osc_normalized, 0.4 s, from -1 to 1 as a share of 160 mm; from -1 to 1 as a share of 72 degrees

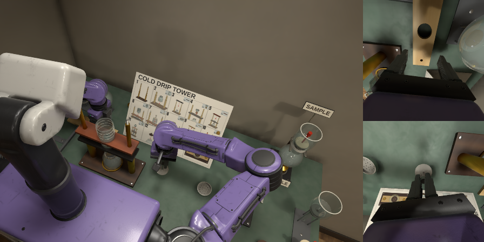R 408 -67 791, 0 0 -100, -26 97 0, 13. L 491 257 764, 0 0 -100, 100 -7 0, 76. Base. Camera -60 -224 1729, 59 14 -79, 37 -92 11

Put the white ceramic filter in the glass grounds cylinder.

[-0.039, 0.015, 0.030, 0.001, -0.001, -0.003, 0.87, 0.000, 0.000, 0.000, 0.000, 0.000, 0.000, -0.62, 0.000, 0.000, 0.000]
